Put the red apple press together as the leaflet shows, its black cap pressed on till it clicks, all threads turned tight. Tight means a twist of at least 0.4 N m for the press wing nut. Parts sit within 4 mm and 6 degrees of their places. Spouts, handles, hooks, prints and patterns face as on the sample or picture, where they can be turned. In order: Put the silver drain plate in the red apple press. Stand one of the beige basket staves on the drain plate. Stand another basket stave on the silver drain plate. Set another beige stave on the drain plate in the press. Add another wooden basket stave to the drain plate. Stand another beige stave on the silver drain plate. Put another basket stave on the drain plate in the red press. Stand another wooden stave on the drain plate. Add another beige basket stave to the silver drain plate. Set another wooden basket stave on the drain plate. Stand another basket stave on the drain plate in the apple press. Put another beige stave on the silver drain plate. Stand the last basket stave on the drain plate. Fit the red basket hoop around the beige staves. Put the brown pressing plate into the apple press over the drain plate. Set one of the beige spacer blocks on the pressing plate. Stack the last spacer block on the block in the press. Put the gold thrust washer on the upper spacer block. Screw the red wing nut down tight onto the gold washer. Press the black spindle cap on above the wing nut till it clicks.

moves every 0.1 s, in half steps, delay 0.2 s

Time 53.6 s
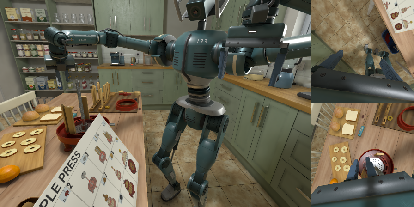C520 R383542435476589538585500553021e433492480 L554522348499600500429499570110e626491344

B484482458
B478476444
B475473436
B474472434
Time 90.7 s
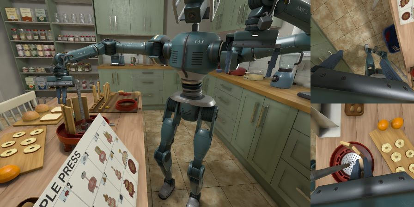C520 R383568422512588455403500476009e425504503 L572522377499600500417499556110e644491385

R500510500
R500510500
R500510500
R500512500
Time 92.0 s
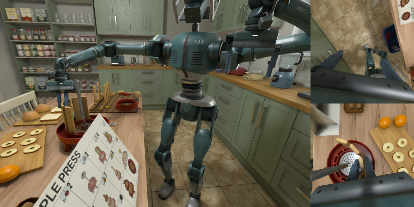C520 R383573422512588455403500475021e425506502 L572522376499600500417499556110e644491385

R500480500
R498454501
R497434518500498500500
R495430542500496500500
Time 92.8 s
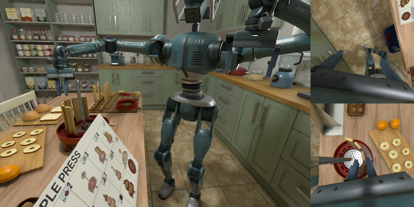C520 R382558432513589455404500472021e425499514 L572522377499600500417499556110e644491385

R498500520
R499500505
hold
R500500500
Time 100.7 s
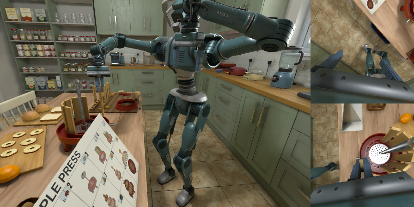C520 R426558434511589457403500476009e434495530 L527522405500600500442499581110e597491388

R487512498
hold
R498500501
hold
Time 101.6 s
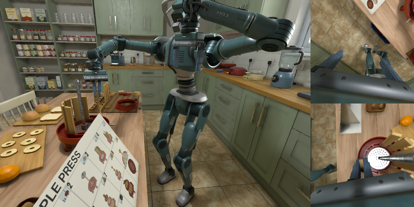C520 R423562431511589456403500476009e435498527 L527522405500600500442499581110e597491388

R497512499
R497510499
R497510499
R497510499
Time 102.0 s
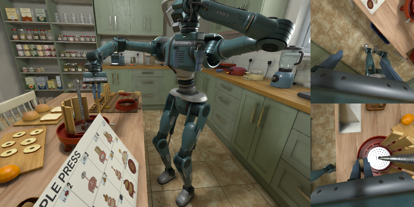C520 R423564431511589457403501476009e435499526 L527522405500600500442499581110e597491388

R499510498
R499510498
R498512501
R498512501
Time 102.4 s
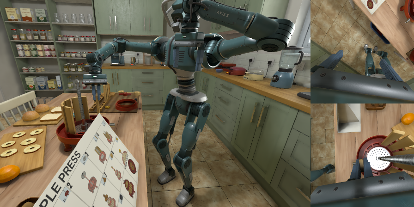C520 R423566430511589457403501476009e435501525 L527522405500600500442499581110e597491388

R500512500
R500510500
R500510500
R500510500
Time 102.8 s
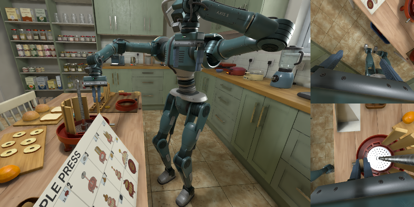C520 R422569431511589457403501476009e435502525 L527522405500600500442499581110e597491388

R500512500
R500512500
R500512500
R500510500
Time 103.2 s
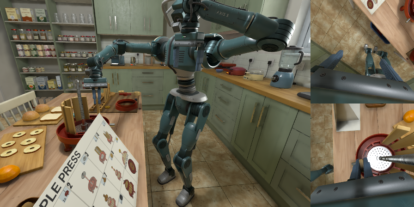C520 R422572431511589457403501476009e435503525 L527522405500600500442499581110e597491388

R500508500
hold
hold
R500502500502500499512
hold
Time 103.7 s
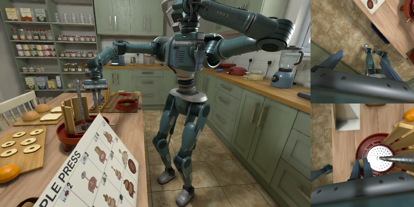C520 R422573431511589457403501476009e435504525 L527522405500600500442499581110e597491388

hold
hold
R500484500
R500460500
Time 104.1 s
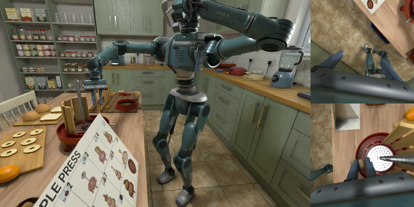C520 R422573431512590457403501476021e435504524 L527522405500600500442499581110e597491388

R496438509
R489426525500502500500
R476440554500506500500e487456561
R461476592500510500500e481468590
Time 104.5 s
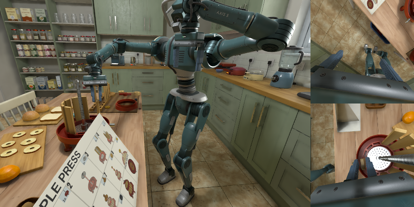C520 R422564432511590457403501476021e434498528 L527522405500600501442499581110e597491388

R452506616500512500500
R449516623500512500500
R450516620499512498500
R449516623500512500500
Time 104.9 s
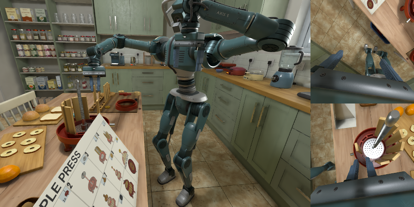C520 R413559452508590456401500484021e431494549 L527522405500600501442499581110e597491388

R450516620500512500500
R450516620500512500500
R450516620502512499500
R448516621502512499500
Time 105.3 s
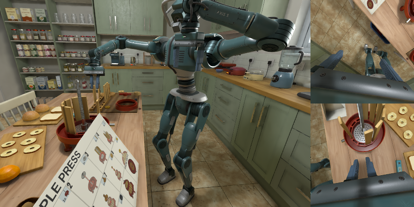C520 R402562478503589455400500493021e432496572 L527522405500600501442499581110e597491388

R447516619500512500500
R449516618500512500500
R448516621501512502500e530508559
R448514621501512502500
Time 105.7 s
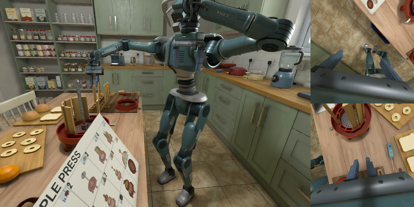C520 R389566508499589455400501503021e438500588 L527522405500600501442499581110e597491388

R448514621500512500500
R448516621502512499500
R446518622502512499500
R447516619501512502500
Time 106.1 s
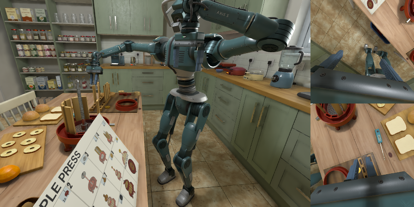C520 R379569531495589455401500511021e443503598 L527522405500600501442499581110e597491388

R451518614501512502500
R460522598500510500500
R470524568500506500500
R482524533
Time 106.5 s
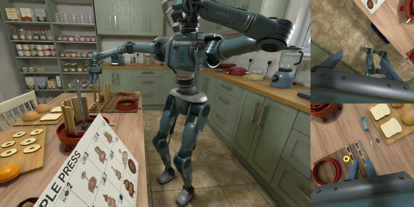C520 R369573556491589455402500519021e444506599 L527522405500600500442499581110e597491388

R494518510503502501500
R499508503
hold
hold
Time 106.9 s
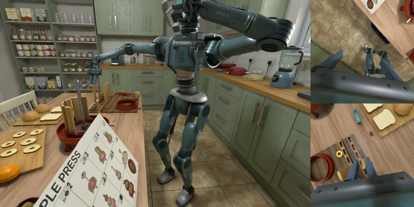C520 R366577563490589456402500521021e443508597 L527522405500600500442499581110e597491388

hold
hold
R500518500500502500500
R501536502
R501542502499502498500
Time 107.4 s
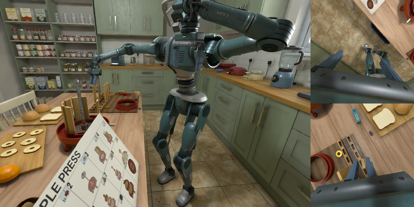C520 R366578563490589456402500522021e443508597 L527522405500600500442499581110e597491388

R500536500
R500524500
R500512500
hold
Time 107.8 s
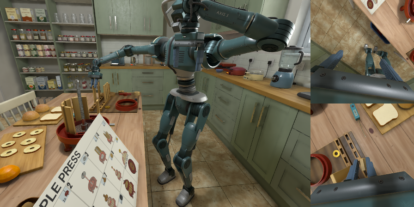C520 R366586563490589456403501523021e441511595 L527522405500600500442499581110e597491388

hold
R500500500500500500478
hold
hold
hold
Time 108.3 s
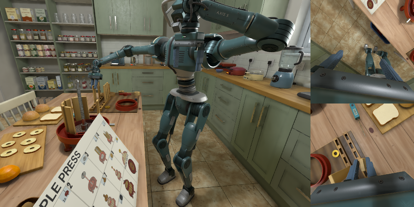C520 R366586563490589456403500523011e441511595 L527522405500600500442499581110e597491388

hold
hold
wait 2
R500478500
R501452497
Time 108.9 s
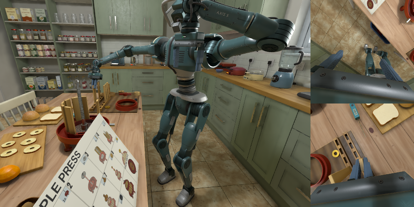C520 R366586563490589456403500523009e441511595 L527522405500600500442499581110e597491388

R504430491501498502500e512468521
R511422475500494500500e512468521
R527432440500486500500e511474515 Le503498501
R543446408500478500500e506480506
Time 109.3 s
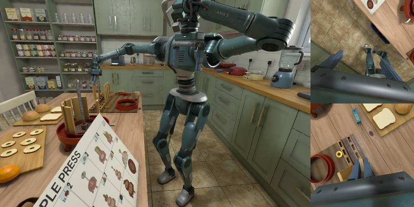C520 R367573561490589456402500521009e444506599 L527522405500600500442499581110e597490388

R552454391500474500500
R553456388499474498500
R554456387497472499500
R554458387497472499500
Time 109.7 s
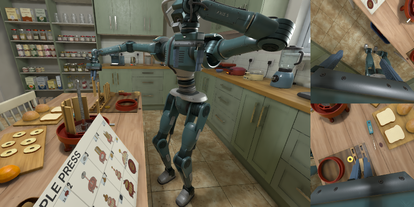C520 R377562539498590456400500504009e444502599 L527522405500600500442499581110e597491388

R553458388500472500500
R553458388500472500500e473474451
R553456388500472500500e475470445
R552458391500474500500e473476437
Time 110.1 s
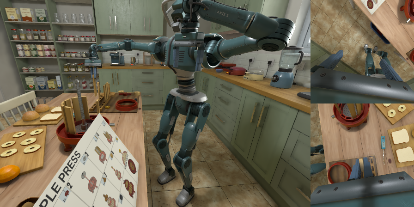C520 R390552512509589456402500480009e439498590 L527522405500600500442499581110e597491388

R554458390499472498500e476474431
R554460390499472498500
R552458391500474500500
R553456388500474500500
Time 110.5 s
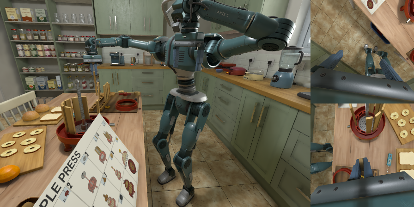C520 R400544491517589458407500463009e434492576 L527522405500600500442499581110e597491388

R551456389498474501500
R552458391498472501500
R552460391500472500500
R549464390500474500500
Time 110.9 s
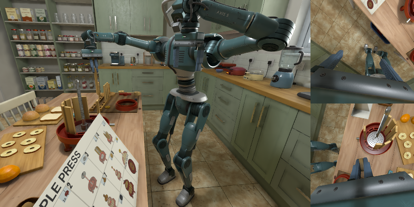C520 R412535467525589462417500445009e432487555 L527522405500600500442499581110e597491388

R540498402500478500500
R529538418500482500500
R510582446498490501500
R493608472498498501500
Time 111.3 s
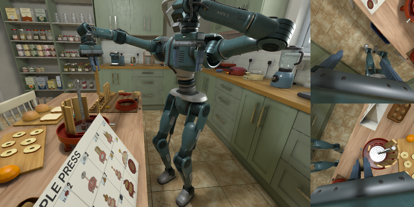C520 R421534446531589468428501431009e435489532 L527522405500600500442499581110e597491388

R487610489
R489592493
R493562495
R496536498
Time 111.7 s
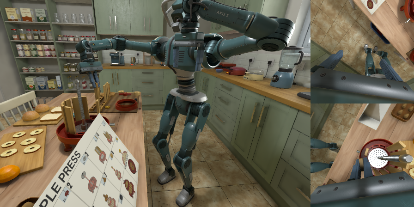C520 R420556441532589468428500430009e435500527 L527522405500600500442499581110e597491388

R497514499
hold
R500500500
hold
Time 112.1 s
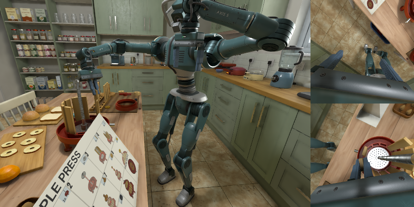C520 R419561441531589468428500431009e435503526 L527522405500600500442499581110e597491388

hold
R500502500
R498506501
R498510501
R497510499502498499500
R497510499
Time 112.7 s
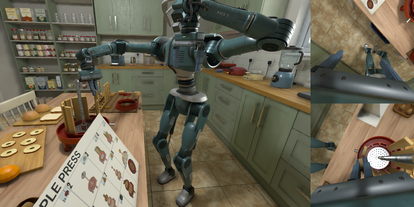C520 R419562441531589468428500430009e435503526 L527522405500600500442499581110e597491388

R499510498
R500510500
R500510500
R498512501
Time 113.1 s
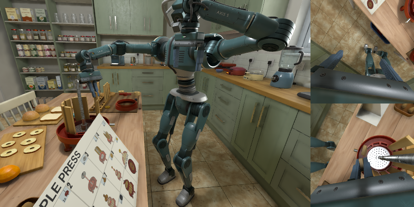C520 R419565441532589469429501430009e435505524 L527522405500600500442499581110e597491388

R500512500
R500510500
R500510500
R500510500
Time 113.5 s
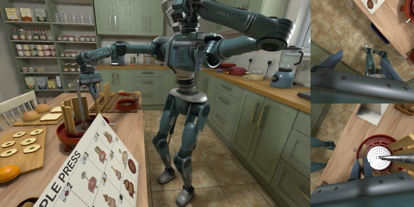C520 R418567441532589469429501430009e435506524 L527522405500600500442499581110e597491388

R500512500
R500512500
R500512500
R500510500
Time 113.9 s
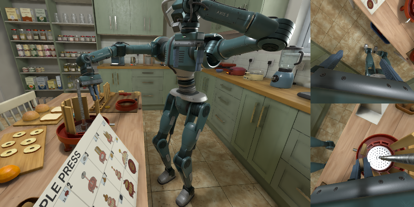C520 R419570441532589469429501430009e436507524 L527522405500600500442499581110e597491388

R500510500
R500510500
R498510501
R498506501
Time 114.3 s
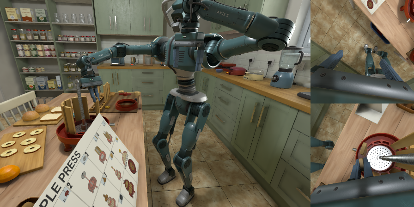C520 R419572441532589469429501430009e436509523 L527522405500600500442499581110e597491388

hold
R500500500
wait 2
R500500500500500500512
hold
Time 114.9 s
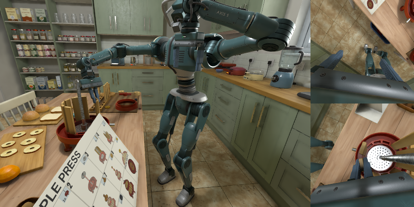C520 R418573441532589468429501430010e436509523 L527522405500600500442499581110e597491388

hold
hold
R500486500
R500462500
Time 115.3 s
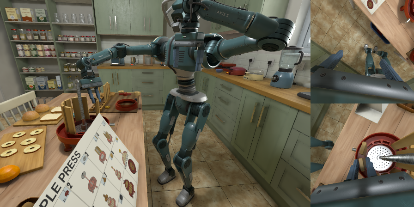C520 R418573441532589468429501430021e436509523 L527522405500600500442499581110e597491388

R497438511500496500500
R490428531500486500500
R481446562500472500500
R470478599500456500500e485484550
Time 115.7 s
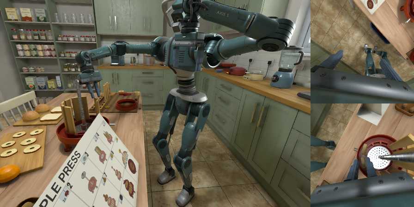C520 R418561444533589470432501427021e435503526 L527522405500600500442499581110e597491388

R463506623502446499500
R462514629502442499500
R462516629502442499500
R461514632500442500500
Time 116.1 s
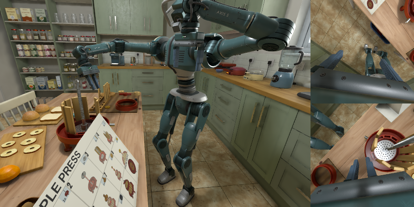C520 R410560468542589484463500407021e431502537 L527522405500600500442499581110e597491388

R459514633500442500500
R458514634502442499500
R457514632502442499500
R457514632502442499500
